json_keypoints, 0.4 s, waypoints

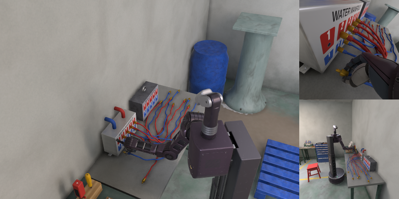R 425 -439 49, 36 1 -93, -54 -81 -21, 12, tips 13 25 105, 21 50 106, 5 49 105, -9 36 47, -18 35 43. Base. Camera 368 852 1508, -6 -78 -62, -99 10 -3
{"arm": {"points": [381.3, -439.2, 160.4, 433.4, -425.5, 52.0, 416.2, -451.6, 45.1], "thumb": [12.8, 25.0, 104.5], "index": [20.9, 50.1, 105.8], "middle": [5.2, 49.2, 105.0], "ring": [-8.9, 36.0, 46.8], "little": [-18.3, 35.1, 42.7]}, "base": [0.0, 0.0, 0.000]}

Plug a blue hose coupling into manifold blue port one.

{"arm": {"points": [393.3, -463.1, 160.5, 442.4, -455.5, 50.8, 430.9, -471.4, 46.4], "thumb": [16.3, 45.9, 97.4], "index": [18.2, 38.8, 101.6], "middle": [4.7, 40.1, 100.6], "ring": [-9.0, 36.2, 46.4], "little": [-17.9, 34.7, 43.1]}, "base": [0.2, 0.0, 0.000]}
